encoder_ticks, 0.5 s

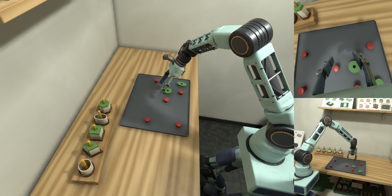R joints 22 36 -31 99 -122 -48 -94, 515 -335 908, 45 8 -89, 15 -99 -1, 74. Torso joints 302. Base. Camera 454 461 1606, 13 -69 -71, -98 -20 1
2296,2456,1699,3176,658,1502,983,74,302,0,0,2048

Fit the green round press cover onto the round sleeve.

2380,2481,1701,3149,651,1443,885,74,302,0,0,2048
